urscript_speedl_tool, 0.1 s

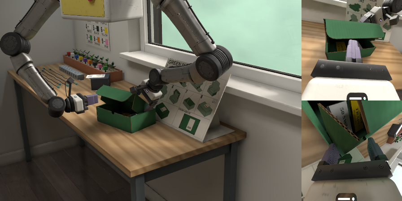R -53 526 1587, -47 76 45, -55 -65 53, 79. L -265 499 1559, 88 -3 48, 48 1 -88, 0. Base. Camera 1421, -1 31 95, 100 3 0

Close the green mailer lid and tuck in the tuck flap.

speedl(in_tool([0.001, 0.006, 0.028, 0.67, 0.00, -0.01]), a=5) # right
rq_move(35) # right
speedl(in_tool([0.043, 0.099, 0.082, -0.54, -0.16, -0.03]), a=5) # left
rq_move(254) # left
set_base([0.000, 0.000, 0.00])
